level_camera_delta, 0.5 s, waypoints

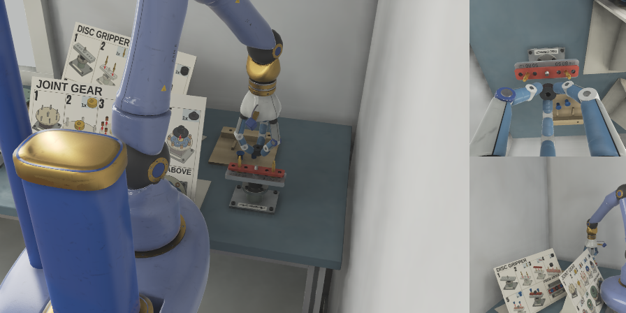R 70 714 1087, -1 100 1, -70 -1 71, 22, tips 0 -18 146, 16 9 146, -17 10 146. Base. Camera 860, 1 56 83, 100 -2 0

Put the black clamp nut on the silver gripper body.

R498511483499493500486t500509496i488493494m512493494 B500500500
